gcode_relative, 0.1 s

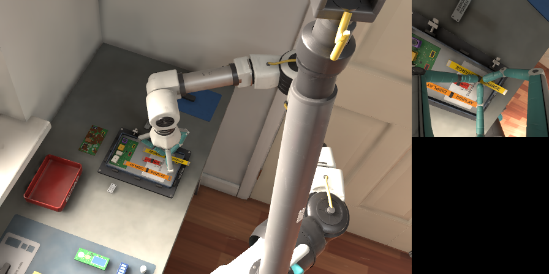R 535 -143 782, 3 -13 -99, -84 -55 5, 12, tips 0 -12 167, 11 6 167, -11 6 167. Camera -29 344 2037, 37 -42 -83, -62 -77 11

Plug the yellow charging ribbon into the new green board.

G91 G1 X-0.5 Y-0.6 Z-1.1 A0.0 B0.0 C0.0 S11.4
